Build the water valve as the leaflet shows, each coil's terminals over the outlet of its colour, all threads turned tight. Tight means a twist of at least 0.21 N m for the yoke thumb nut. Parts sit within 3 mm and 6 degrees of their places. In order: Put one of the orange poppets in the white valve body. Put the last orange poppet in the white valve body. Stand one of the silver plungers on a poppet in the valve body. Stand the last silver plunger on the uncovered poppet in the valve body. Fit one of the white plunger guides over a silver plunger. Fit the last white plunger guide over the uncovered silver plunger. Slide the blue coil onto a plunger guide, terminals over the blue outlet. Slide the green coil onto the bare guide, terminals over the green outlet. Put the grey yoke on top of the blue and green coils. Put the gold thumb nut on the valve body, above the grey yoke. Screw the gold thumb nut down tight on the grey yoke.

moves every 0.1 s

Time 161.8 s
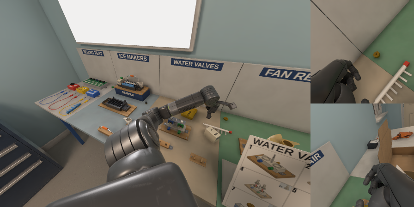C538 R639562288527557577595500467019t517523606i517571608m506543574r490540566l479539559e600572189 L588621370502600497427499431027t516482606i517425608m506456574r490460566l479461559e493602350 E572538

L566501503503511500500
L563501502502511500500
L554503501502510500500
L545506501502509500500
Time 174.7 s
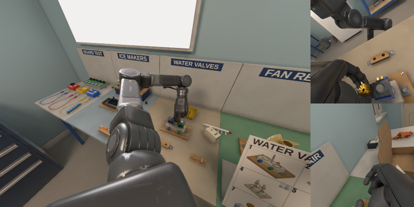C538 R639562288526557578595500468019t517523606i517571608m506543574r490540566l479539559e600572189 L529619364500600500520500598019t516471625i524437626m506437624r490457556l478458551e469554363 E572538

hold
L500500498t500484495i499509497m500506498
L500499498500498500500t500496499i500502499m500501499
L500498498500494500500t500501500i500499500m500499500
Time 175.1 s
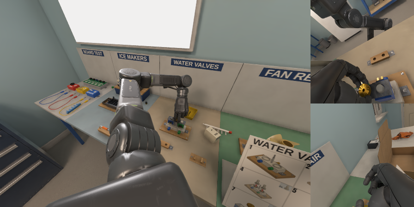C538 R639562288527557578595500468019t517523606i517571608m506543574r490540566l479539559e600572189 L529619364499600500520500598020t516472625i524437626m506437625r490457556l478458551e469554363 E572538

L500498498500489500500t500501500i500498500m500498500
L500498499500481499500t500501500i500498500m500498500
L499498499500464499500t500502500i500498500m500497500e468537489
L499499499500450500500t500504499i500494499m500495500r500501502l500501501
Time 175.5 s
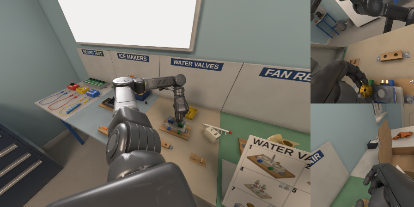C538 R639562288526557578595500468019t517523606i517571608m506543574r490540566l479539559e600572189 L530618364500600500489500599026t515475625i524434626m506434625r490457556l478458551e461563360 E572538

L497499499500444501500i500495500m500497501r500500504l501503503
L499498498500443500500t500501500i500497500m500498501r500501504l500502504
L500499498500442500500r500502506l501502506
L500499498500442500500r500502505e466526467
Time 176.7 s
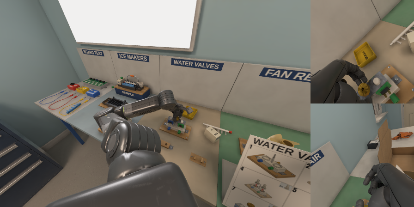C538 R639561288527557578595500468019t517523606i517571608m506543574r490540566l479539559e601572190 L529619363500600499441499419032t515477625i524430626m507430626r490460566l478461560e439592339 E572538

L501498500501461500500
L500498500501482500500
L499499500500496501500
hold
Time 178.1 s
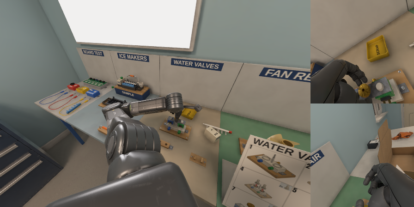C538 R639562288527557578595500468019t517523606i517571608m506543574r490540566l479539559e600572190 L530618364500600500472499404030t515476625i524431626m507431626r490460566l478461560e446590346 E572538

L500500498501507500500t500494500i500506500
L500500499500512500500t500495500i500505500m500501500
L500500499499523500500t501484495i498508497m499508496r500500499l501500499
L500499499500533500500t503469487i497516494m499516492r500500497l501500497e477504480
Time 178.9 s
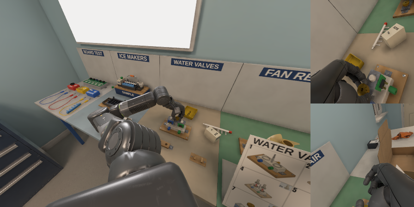C538 R639561288527557578595500468019t517523606i517571608m506543574r490540566l479539559e601572190 L529619363499600500408499460017t518468624i524438625m505435625r490460562l479461556e434589337 E572538

L501498501500554499500t499472488i497514495m500516493r500500497
L501498501500555499500t498474489i497513496m501515494r500500497l500500498
L502498500500557499500t498476490i497511496m501514494l500500498
L502498500500559500500t497477491i498511496m501513495r500499497l500499498
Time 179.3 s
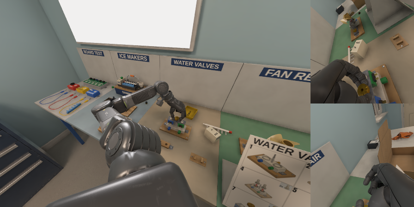C538 R639561288527557578595500468019t517523606i517571608m506543574r490540566l479539559e601572190 L529619363500600500407500536018t518469624i524438625m506435625r490460559l479461553e440584344 E572538

L502498500500561500500t497477491i498510496m500512495
L502498500499562500500i499509497l500499499
L503498500499562500500r499499499l500499499
L503498499500562500500t498474490i498510497
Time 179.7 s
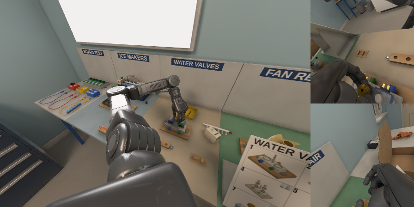C538 R639561288527557577595500468019t517523606i517571608m506543574r490540566l479539559e601572189 L529619363500600500458500591018t517470624i524438625m506435625r490459557l479460552e456569357 E572538

L503497499500555500500t498473489m499513495r499499499l500499499
L503497498500532500500
hold
L502498497500502500500t497473489i498512495r500499500
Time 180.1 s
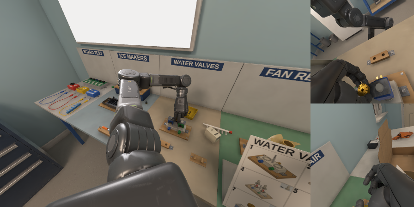C538 R639561288527557578595500468019t517523606i517571608m506543574r490540566l479539559e601572189 L529619364500600500518500598018t518470624i524438625m505436625r490458556l478459551e468555362 E572538

hold
Lt497476491i498510496m500512495
L503497497500499500500t498489497i499504499m500505498
L502497497500497500500t500501500i500499501m500499500r500501500
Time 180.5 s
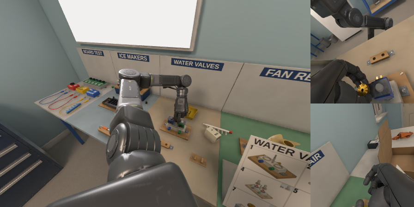C538 R639561288527557578595500468019t517523606i517571608m506543574r490540566l479539559e601572189 L529619364500600500518500598019t518470624i524438625m505436625r490457556l478459551e469554362 E572538

L502496497500492500500i500499500
L502497498500486500500t500501500i499498500m500498500
L501497499500472500500t499500499i499498499m500497500e477526493
L500498499500456500500t499502499i499497500m500496500
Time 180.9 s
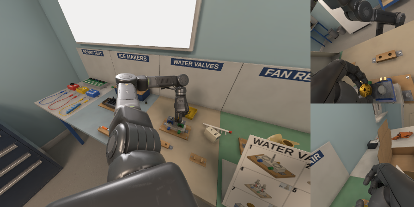C538 R639562288526557578595500468019t517523606i517571608m506543574r490540566l479539559e600572189 L530618364500600500496500600025t519474624i524435625m505433625r490458556l478459551e463561361 E572538

L498499499500446500500i500497500m500498500
L498499498500443500500t499502500e458549470
L499498498500442500500
L499498498500442501500i500499500m500499500r500501502l500501503
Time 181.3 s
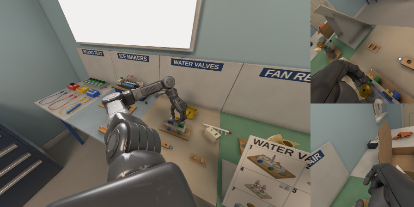C538 R639562288526557578595500468019t517523606i517571608m506543574r490540566l479539559e601572189 L530619364500600500426500567030t517476624i524432625m505431625r490458556l478459551e446581349 E572538

L500499498500442501500t499500500m501499500r500501506
L500499499500443500500t498500500i500499500l501502506
L500499499500444500500l501501503
L500499499500444500500r500500502e490513483
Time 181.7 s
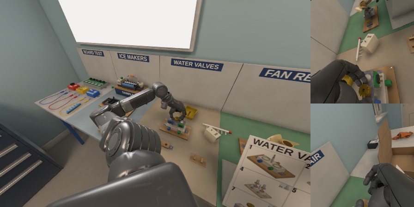C538 R639562288526557578595500468019t517523606i517571608m506543574r490540566l479539559e601572189 L529619364499600500400499491031t516476624i524431625m506430625r490459562l479461556e436589338 E572538

L501499499500445500500r500500502l500500502
L501499499501445500500r500500502
L501499499501445500500r500500502
L502499499500443500500r500500502l500500502
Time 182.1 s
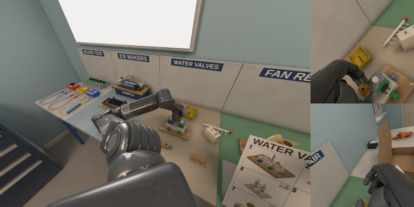C538 R639562288527557578595500468019t517523606i517571608m506543574r490540566l479539559e601572190 L529619363500600500436500423031t515477624i524431625m506430625r490459564l478461558e438593338 E572538

L501499500500455500500
L500498501501476501500
hold
hold
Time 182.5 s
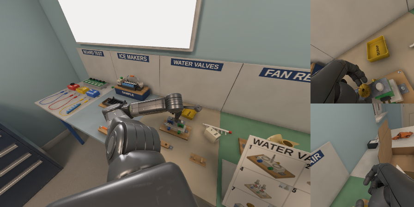C538 R639562288527557577595500468019t517523606i517571608m506543574r490540566l479539559e600572190 L529618363500600500473500404031t515477624i524431625m506430625r490459566l478461559e446591345 E572538

hold
hold
hold
L501500499500502500500t500496500i500504500m500504500
L501500499500505500500t500491500
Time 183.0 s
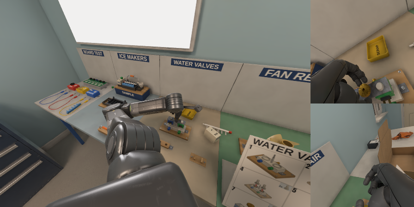C538 R639562288527557578595500468019t517523606i517571608m506543574r490540566l479539559e600572190 L530619364500600500472500404030t515476624i524431625m506431625r490459566l478461559e446591345 E572538

L500500499500508500500t500497500i500504500m500504500
L500500499500512500500t500497500i500504500m500499500
L500500499500522500500t500503500i500504500m500499500e482503486
L500499499500533500500t501485496i499506498m500507497r500500499l501500499
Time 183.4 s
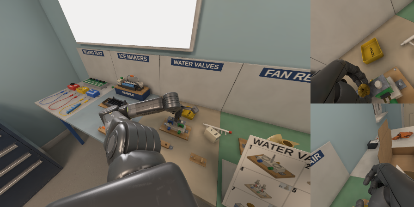C538 R639562288527557578595500468019t517523606i517571608m506543574r490540566l479539559e600572190 L530619364500600500459500409023t515472624i524435625m506433625r490459566l478461559e442592342 E572538

L499499499500544500500t503469488i497514495m499516494r500500497l501500497
L499499499500550500500t505458478i496520491m499521490e480493486
L499498500500553499500t504460480r500500497e485484496
L500498501500553499500i497521492m500521491r500500497l501499498
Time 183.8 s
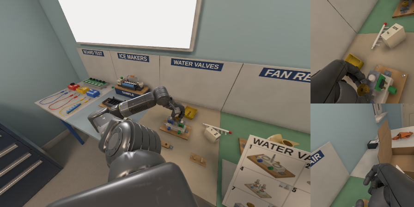C538 R639561288527557578595500468019t517523606i517571608m506543574r490540566l479539559e601572190 L529619363499600500408499461017t518468623i523437624m506435624r490460563l479461556e434589337 E572538

L501498501500553499500t502462480l501499498
L501498501500555499500t501462481i498520492m499520491r500500497l500499498
L501498500500557499500t500465483i498517493m498518492l500500498
L502498500500559500500t499469486i498514494m499516493r500499497l500500498
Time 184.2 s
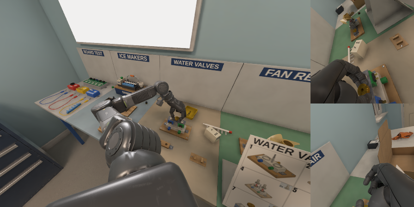C538 R639561288527557578595500468019t517523606i517571608m506543574r490540566l479539559e601572190 L529619364500600500407500537017t518469624i525438624m505435625r490460560l479460554e439583344 E572538

L502498500500560500500t498472488i497512496m500514494l500499498
L503498500499562500500t497474490i497510497m500513495r500499498l500499498e544458536
L503498499499562500500t497475490m500512495r500499498
L503498499500562500500t496475490l500499499
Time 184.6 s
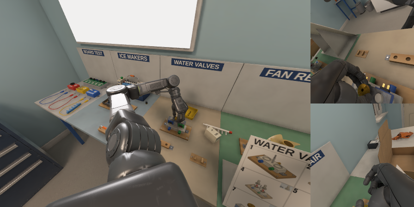C538 R639561288527557578595500468019t517523606i517571608m506543574r490540566l479539559e601572189 L529619364500600500458500591018t518469624i524438625m506436625r490459557l478459552e456568357 E572538

L503498499500555500500t496476491i498510497m500511496r499499499
L503498498500533501500r499499499
Lt495475490m499512495
hold
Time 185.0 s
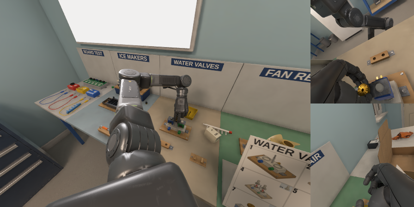C538 R639562288527557578595500468019t517523606i517571608m506543574r490540566l479539559e601572189 L529619364499600500518500598018t518470624i524437625m506435625r490457556l478458551e469554362 E572538

hold
L502497497500499500500t497476491
L503497497500496500500t498489497i499505499m500505498
L503497497500490500500t501500500i500499500m501500500
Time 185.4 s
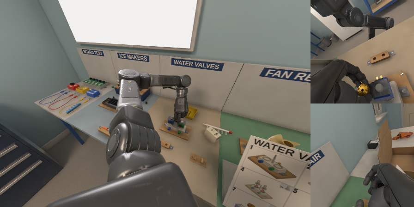C538 R639562288527557578595500468019t517523606i517571608m506543574r490540566l479539559e601572189 L529619364499600500516500599019t518470624i524437625m505435625r490457556l478458551e468555362 E572538

L502496497500483500500t500501500i500499500m500499500
L502497498500467500500t500501500i500498500m500498500e473531491
L501498499501452500500t499500500i500498500m499497500
L498499499500445500500t499501499i500497500m500496500e455549474
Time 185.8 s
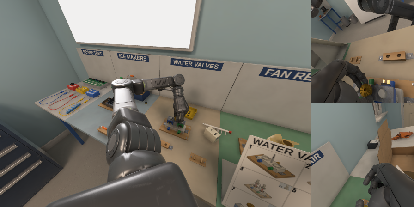C538 R639562288526557578595500468019t517523606i517571608m506543574r490540566l479539559e600572189 L530619364500600500472500596025t518474625i524434626m506433625r490457556l478458551e457567358 E572538

L498499498500443500500t500501499i500497499m500498500
L498499498500443500500t500501499
L500498498500443500500i500499500e464528467
L500498498500443500500
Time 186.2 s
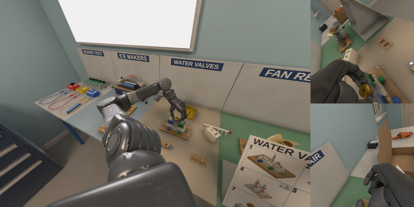C538 R639562288526557578595500468019t517523606i517571608m506543574r490540566l479539559e601572189 L530619364500600500416500554029t518475624i524432625m506431625r490457556l478458551e441583345 E572538

L500499498500443501500t499500500i500499500r500500503l501502503e476518472
L500499499500445500500t498500500m500499500r500501504l500501503
L501499499500447500500m501499500r500502507l501502505
L501499499500447500500t498500501r500501504l500501503
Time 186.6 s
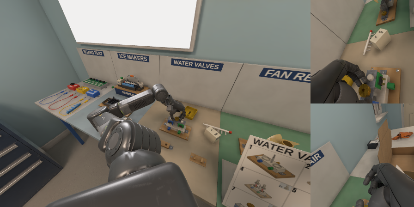C538 R639562288527557578595500468019t517523606i517571608m506543574r490540566l479539559e601572190 L530619363499600500405499468030t516476624i524431625m506431625r490459560l478459554e434589336 E572538

L501499499500448500500i499500501r500499504
L501499500501446500500r500500502l500500502
L501499500500445500500r500500502
L501498500501457500500
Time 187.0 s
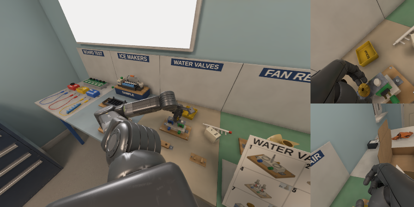C538 R639562288527557578595500468019t517523606i517571608m506543574r490540566l479539559e601572190 L530619363500600499454499411031t515476625i523431626m507430625r490459564l478460557e441590342 E572538

L500498500501478501500r500500502l501500502
L500499500
Lr500501501
Ll500501501
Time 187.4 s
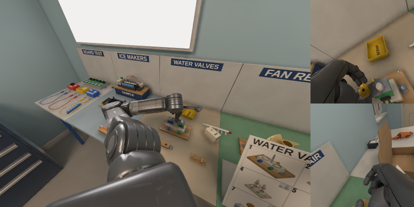C538 R639562288527557578595500468019t517523606i517571608m506543574r490540566l479539559e600572190 L530619363500600500472500404030t515476625i523431626m507430625r490459566l479460559e446588346 E572538

Lt500496500i500505500m500503501r500501500
L500499499500502500500t500494500i500506500m500504501
L500500499500505500500i500506500m500505500
L500500499500508500500t500495500i500502500m500506500
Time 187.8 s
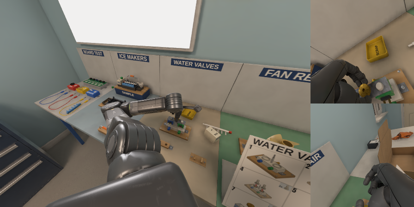C538 R639562288527557578595500468019t517523606i517571608m506543574r490540566l479539559e600572190 L530619364500600500470500404024t515472625i523434626m507433626r490460566l478461560e445588346 E572538

L500500499500513500500t501490497i499507498m500506498l501500499
L500500499500523500500t502474490i498514495m499512494r500500497l501499498
L500500498500535500500t504465484i498519493m499517492l501500497
L500500498500545500500t503469487i498516494m499514493r500500497l501500497
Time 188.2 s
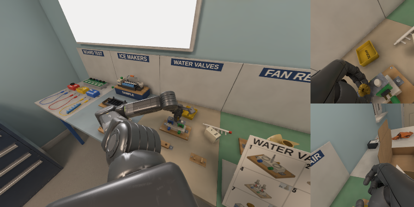C538 R639562288527557578595500468019t517523606i517571608m506543574r490540566l479539559e600572190 L530619363499600500440499420019t516470624i524437625m506435625r490460564l479461558e439591340 E572538

L500500499500550500500t503469487i497517494m500515494r500500497l501500497e480493487
L500499499500552500500t503470488i497517494r500500497e486483498
L500499499500551500500t502472488i497516494m500514494r500500497l500500498
L500500500500552500500t502473490i498515495m499513495r500500497l500500498
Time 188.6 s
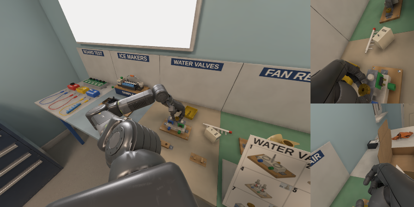C538 R639561288527557578595500468019t517523606i517571608m506543574r490540566l479539559e601572190 L529619364499600500402499479019t515470624i524437625m506435625r490460561l479461555e434586338 E572538

L501500499500554499500t502475491i498514496m499512496l500500498e518494518
L501499499500556499500t502477492i498513496m500511496r500499497l500499498
L501499499500559500500t501478492i498512496m500510496
L501500499500562501500t501479493i498511496m500509496l500499499
